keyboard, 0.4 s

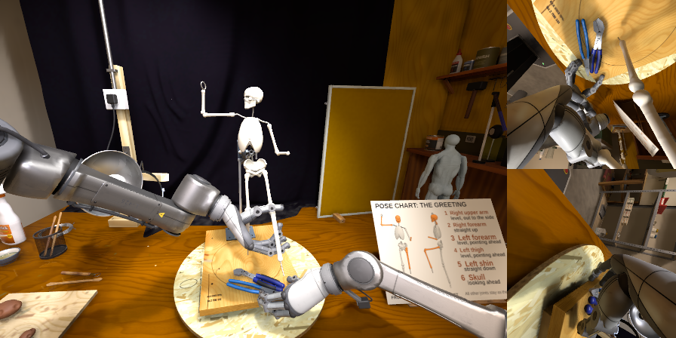R 73 472 450, -44 53 72, -76 20 -62, 79, tips 11 3 133, 25 95 136, -6 101 134, -16 94 132. L 69 280 468, 98 -4 18, -11 -91 40, 45, tips 11 -4 134, 25 -83 136, 6 -47 124, -4 -94 134. Base. Head 0 15. Camera 543, 0 26 97, 100 0 0

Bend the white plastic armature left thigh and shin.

R> x15 index 0 3 0 middle -1 -3 0 L> d1 r9 s7 k5 l1 x15 middle 0 1 -1
